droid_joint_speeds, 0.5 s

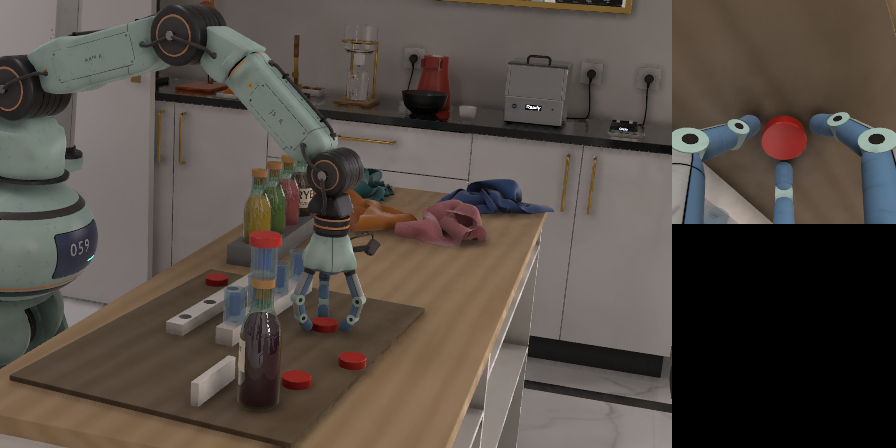R joints 10 61 65 0 50 58, 626 -109 27, -1 0 -100, 38 -92 0, 53, tips 0 -33 147, 30 18 147, -30 17 147. Torso joints 319. Base. Camera 1070 -1643 604, -26 93 -25, 96 29 6

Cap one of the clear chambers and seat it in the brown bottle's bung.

[0.00, 0.01, -0.01, 0.00, 0.00, 0.00, 0.84, 0.000, 0.031, -0.012, -0.036, -0.020, -0.015, 0.036, -0.021, -0.015, 0.000, 0.000, 0.000, 0.000]
